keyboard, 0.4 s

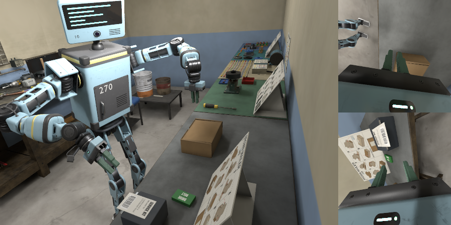R -265 529 680, 69 64 -33, -57 77 29, 46. L 110 507 1219, 0 100 1, 87 0 -49, 13. Base. Camera 1548, -4 42 91, 100 9 0

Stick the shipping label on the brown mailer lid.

R> d15 f1 s64
